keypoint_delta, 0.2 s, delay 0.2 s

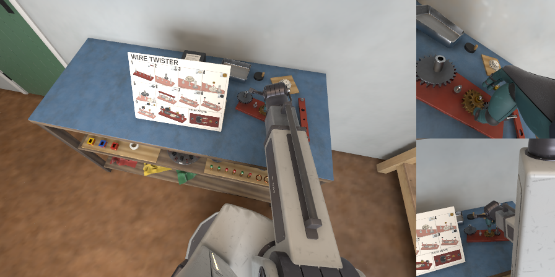R 281 750 560, 0 100 -1, 52 1 86, 51, tips 15 15 122, 23 81 123, 7 81 123, -9 32 78, -18 32 70. Base. Head 34 63. Camera 1663, 0 89 45, 100 0 0

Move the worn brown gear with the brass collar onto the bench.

R499519500489501509513500491t500501500i500500500m500500500r500500499l500500501 B500500500
